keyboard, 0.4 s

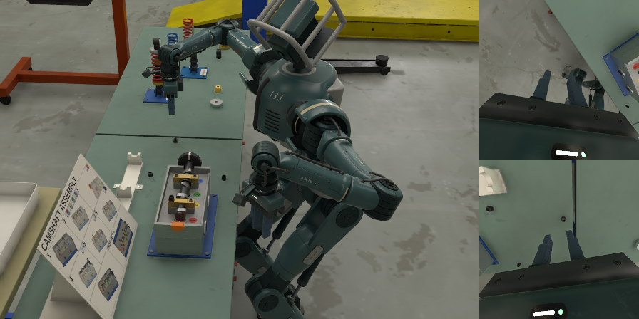R -222 1081 1969, 0 100 0, -8 0 100, 29. L 73 987 1196, 0 100 0, -57 0 82, 33. Base. Camera 1229, 1 55 84, 100 -2 0

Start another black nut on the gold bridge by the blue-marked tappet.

R> d3 f77 w10 e1
